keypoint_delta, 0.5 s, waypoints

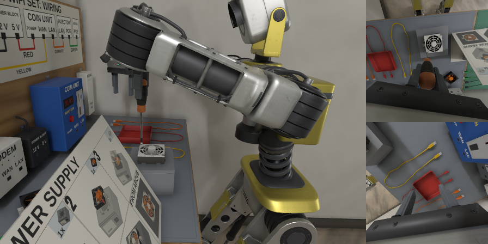R -227 213 914, 0 100 0, -94 0 33, 59. L -116 162 684, -1 100 0, -27 0 -96, 29. Base. Camera 447, 2 34 94, 100 -6 0

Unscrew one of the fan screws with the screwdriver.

R500500500 L500507501510501526490501472
